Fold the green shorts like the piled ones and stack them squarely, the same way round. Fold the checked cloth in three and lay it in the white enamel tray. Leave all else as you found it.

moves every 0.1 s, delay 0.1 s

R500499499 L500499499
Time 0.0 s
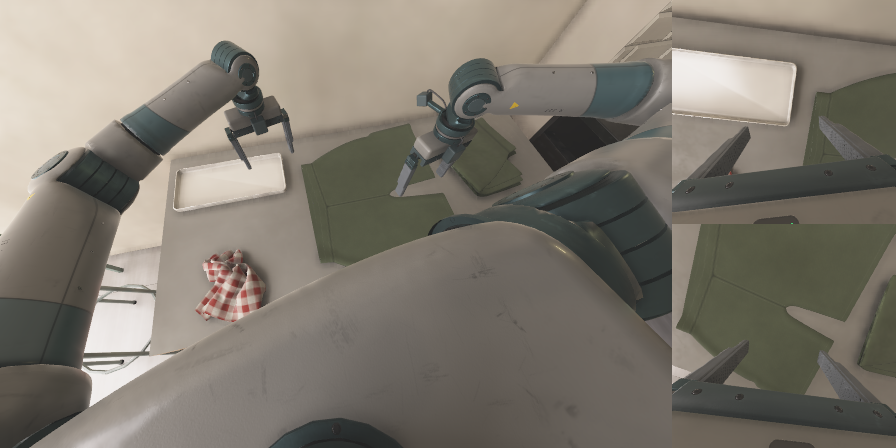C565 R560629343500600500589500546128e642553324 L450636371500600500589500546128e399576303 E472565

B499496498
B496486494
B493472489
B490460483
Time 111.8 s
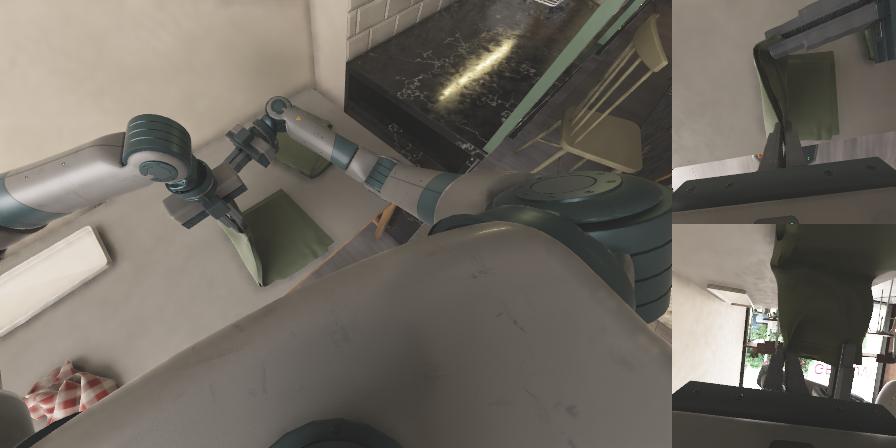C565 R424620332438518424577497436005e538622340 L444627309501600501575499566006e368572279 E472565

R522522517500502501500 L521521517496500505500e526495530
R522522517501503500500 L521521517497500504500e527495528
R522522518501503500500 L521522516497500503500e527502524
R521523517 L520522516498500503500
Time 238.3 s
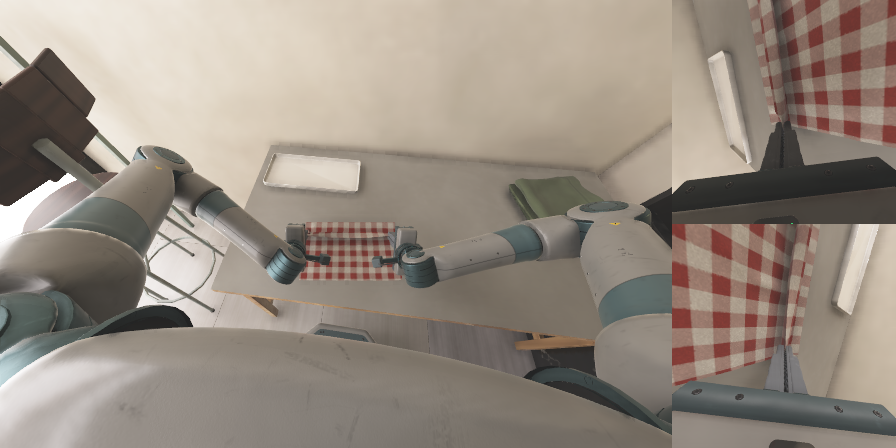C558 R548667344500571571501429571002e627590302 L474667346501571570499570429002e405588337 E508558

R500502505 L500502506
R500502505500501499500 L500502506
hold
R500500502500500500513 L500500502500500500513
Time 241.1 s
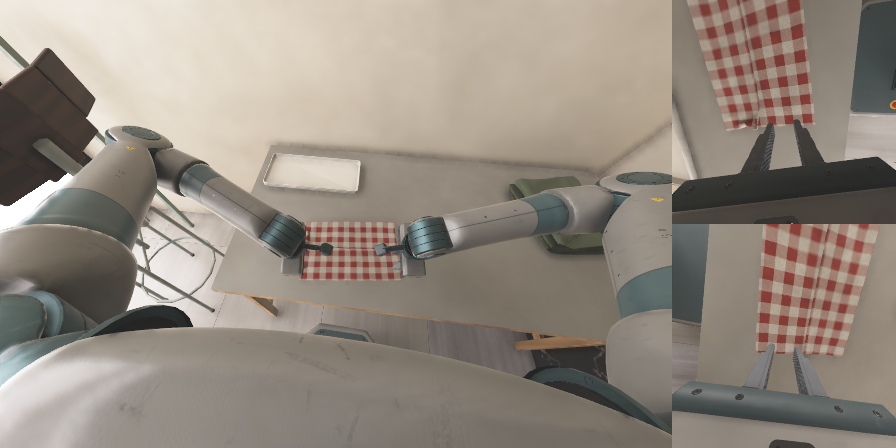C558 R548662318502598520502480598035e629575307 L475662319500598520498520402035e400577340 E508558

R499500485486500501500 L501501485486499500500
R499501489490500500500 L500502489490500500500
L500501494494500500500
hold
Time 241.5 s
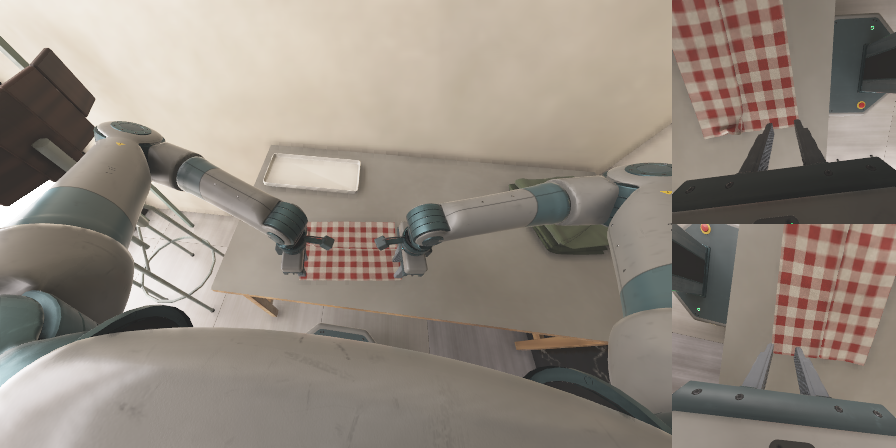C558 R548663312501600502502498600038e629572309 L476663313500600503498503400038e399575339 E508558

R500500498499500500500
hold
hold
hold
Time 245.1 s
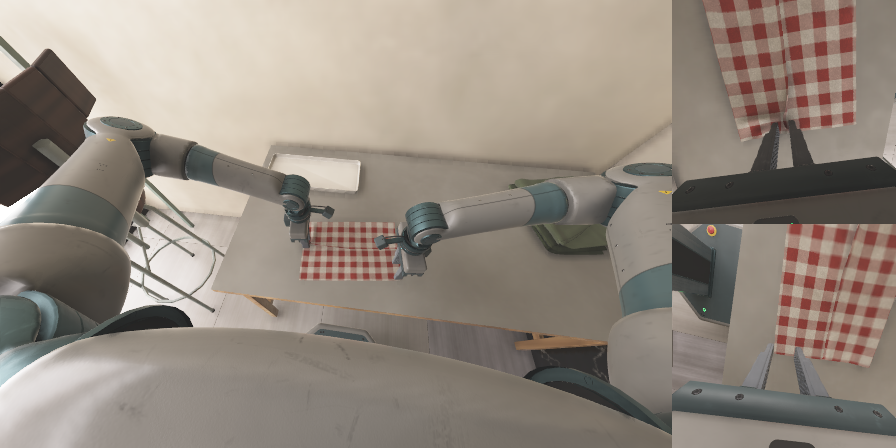C558 R548663311501600500502500600038e628572309 L476672339500600501499501400018e397572339 E508558

hold
hold
L500494499
L500488498499501500505
L500483491
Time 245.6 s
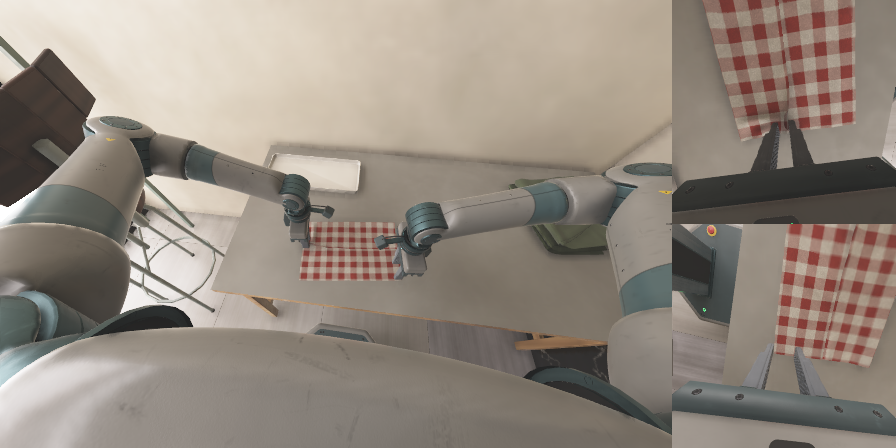C558 R548663311501600500502500600038e628572309 L476671339500600500499500400018e397572339 E508558

L501482482500501500508
L501485474
L501488470500500500504
L501493468
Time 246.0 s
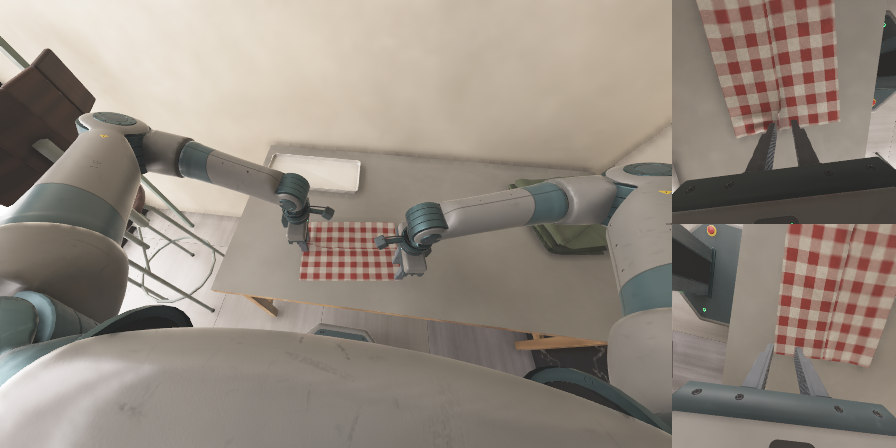C558 R548663311501600500502500600038e628572309 L476666333500600500498500400032e396570339 E508558

L500496467500500500503
L500499466
L500501467
L500502470e506509500
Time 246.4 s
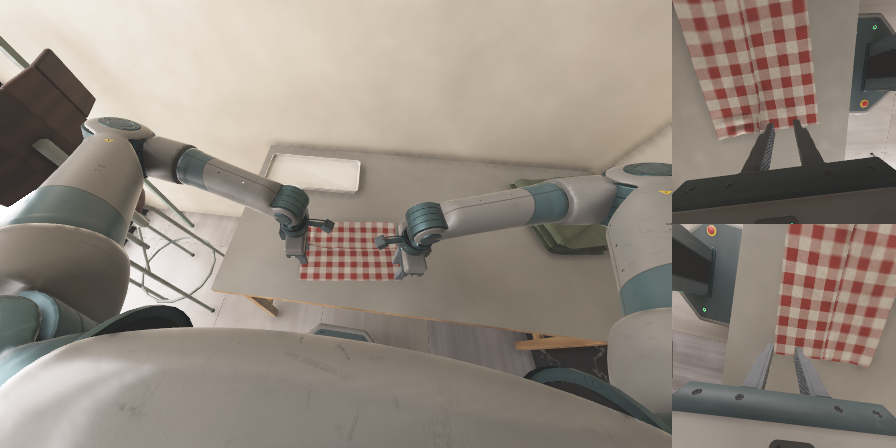C558 R548663311501600500502500600038e628572309 L476665323500600500498500400035e396572339 E508558

L500503475500500500504
L500503480
L500502485
L500501491
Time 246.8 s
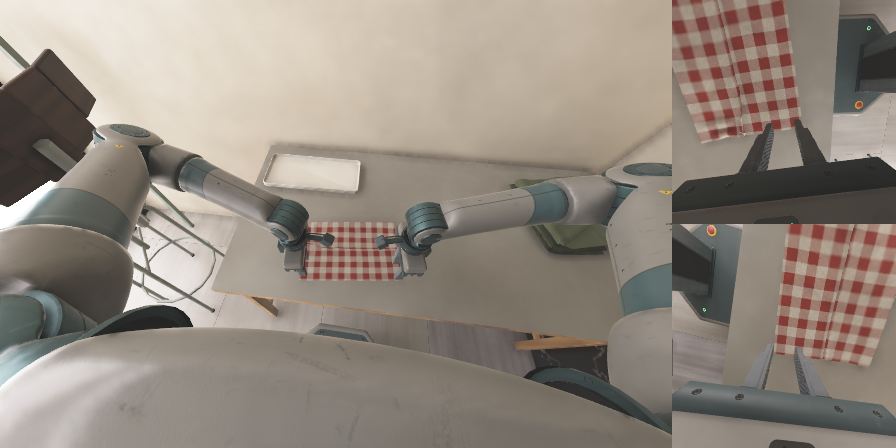C558 R548663311501600500502500600038e628572309 L476666314500600500498500400039e398576339 E508558

hold
hold
hold
R500502500 L500500498
R501505502 L500501497500499501500
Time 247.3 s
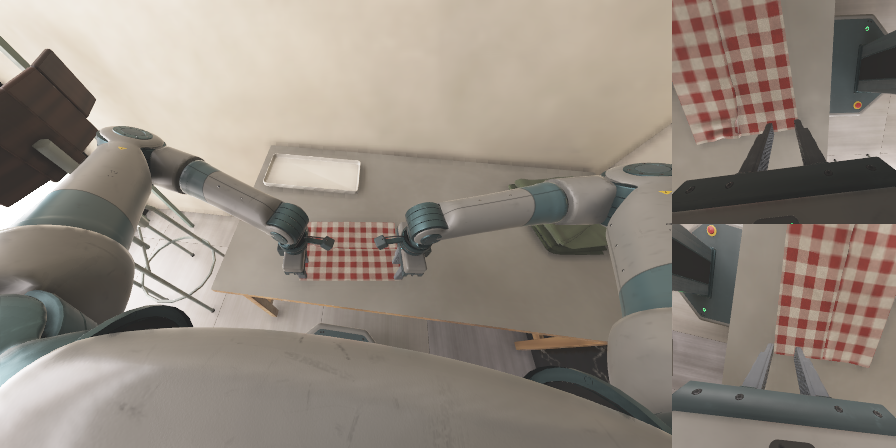C558 R548663311501600500502500600038e628572309 L476666313500600500498500400039e398577339 E508558

R502510503500499500500 L500503496
R503513504 L501506495499498501500
R502515504500498501500 L500508496
R501516502 L500510496
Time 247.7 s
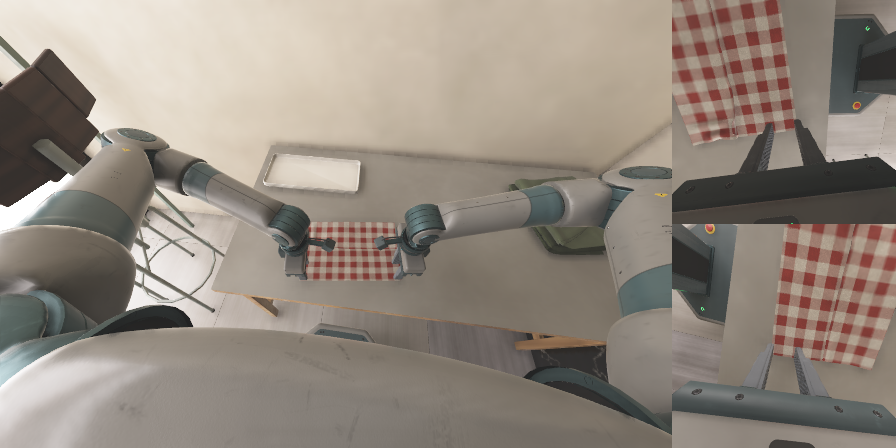C558 R548667313501600500501500600038e628574308 L476668312499600500499500400039e399578339 E508558

R501514501 L500510498
R500510500 L500509499
R500506499 L500506499
hold
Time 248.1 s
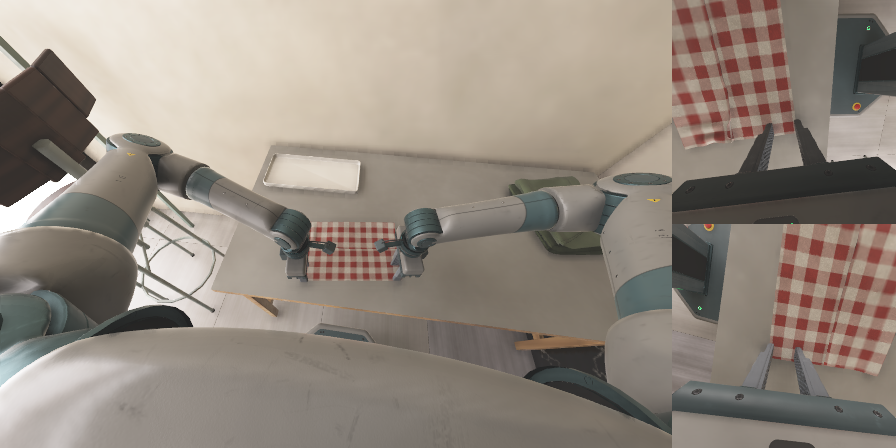C558 R549671313500600499500501600038e628576307 L476671312499600499500499400039e400581338 E508558

hold
R500499500 L500500499
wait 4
R500500499 L500500499
R500501499 L500501499
R500502499 L500502499
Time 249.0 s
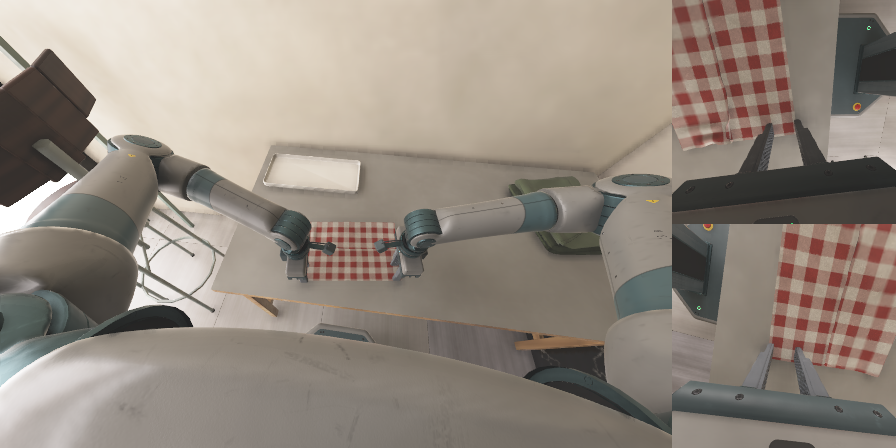C558 R549672313500600500500500600038e628577307 L476672312499600499500499400039e400581338 E508558

R500502499 L500502499
R500502499 L500502499
hold
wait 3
R500501499500500500495 L500501500500500500494
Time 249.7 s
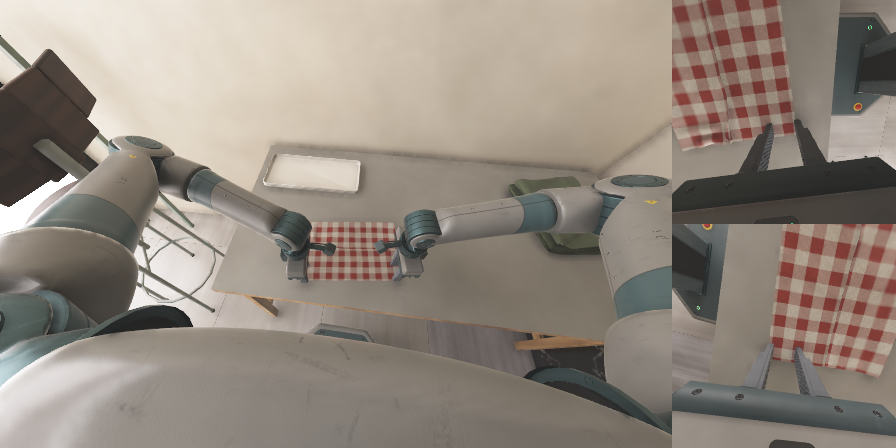C558 R549672313500600500500500600038e628577307 L476673312499600500500500400039e400582338 E508558

R500501500
R500501501500500500490 L500501501500500500497
R500501502 L500501502
R500501502500500500497 L499501503500499500495
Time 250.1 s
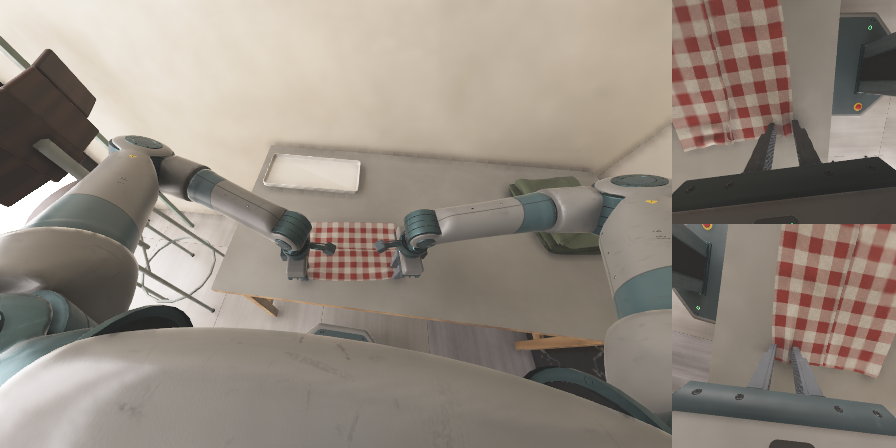C558 R549672314500600500500500600028e628577307 L476672312499600500500500400030e400582338 E508558

R500501503 L499501503
R500501503500500500496 L499501503500500500497
R500501503 L500501503
R500501503500500500496 L500501503500500500495
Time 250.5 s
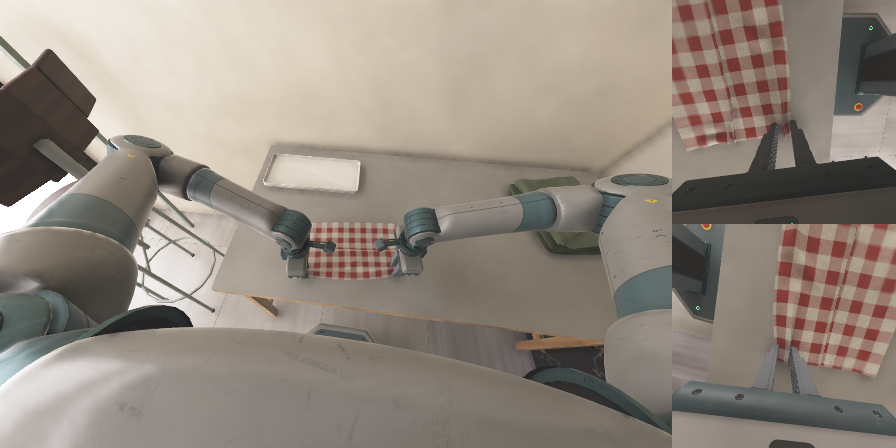C558 R549672315500600500500500600021e628577308 L476672313499600500500500400022e399581338 E508558

L500501503
R500501502500500500496 L500501503500500500497
R500501502 L499502503
R500502503501500500493 L499501503500500500493
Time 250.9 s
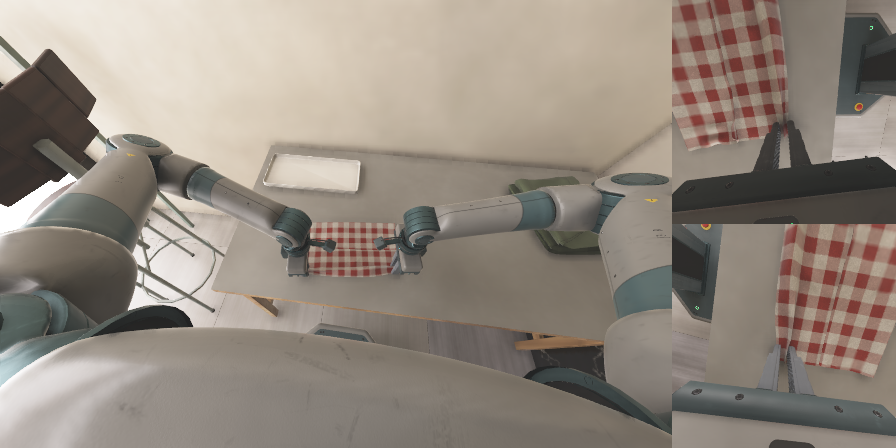C558 R549672316500600500500500600014e628577308 L476672314499600499500499400014e399581338 E508558

R500502505501500500493 L499501505500500500493
R500501506 L500502506
R500501505500500500500 L500501506501500500495
hold
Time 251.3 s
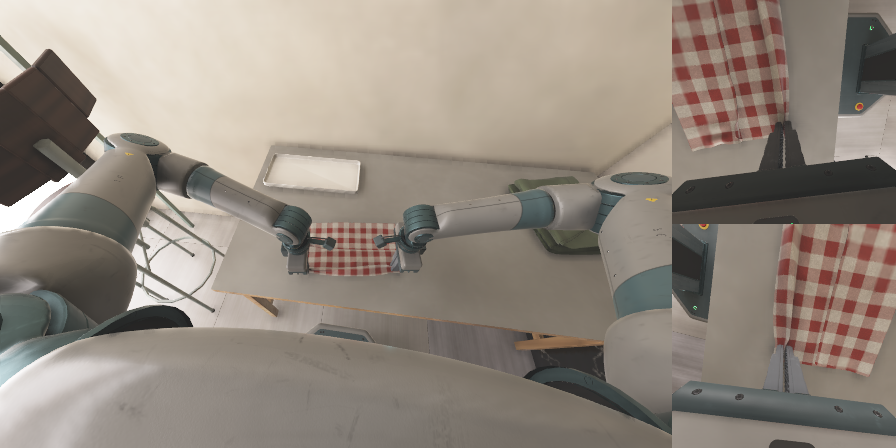C558 R549672318500600500500500600004e628577308 L476672316499600499500499400002e399580338 E508558

R500502500
L499502501
hold
R500501500 L499501500
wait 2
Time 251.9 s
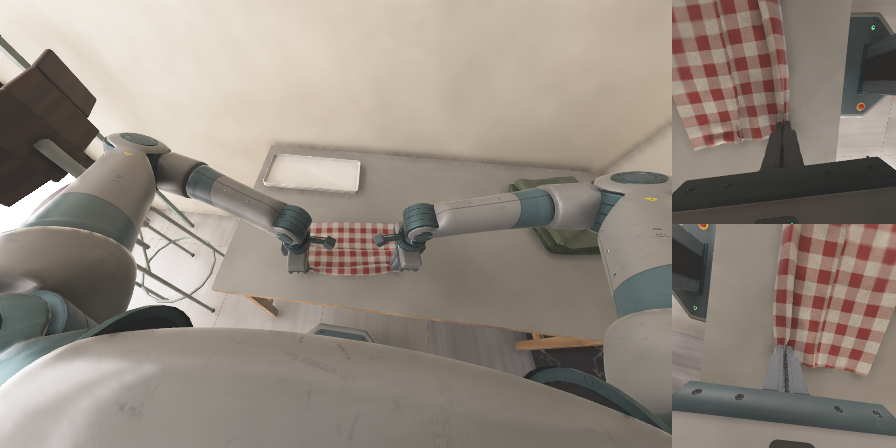C558 R548672318500600500500500600004e628576308 L476672316499600500500500400002e399580338 E508558

R500501499500500500495
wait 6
R500500499 L499500500
hold
hold
L499499500
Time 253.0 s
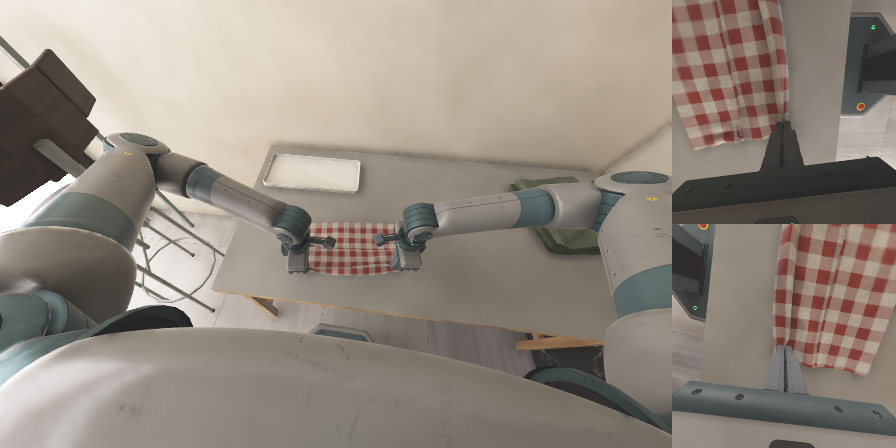C558 R548672318500600500500500600002e628576308 L476672316499600500500500400002e399580338 E508558

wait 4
R500496499498500500500 L500496500498500500500
R500492500496500500500 L501493501496500500500
R500488502494500500500 L501488504493500499500
R500485504492500500500 L501485506491500499500
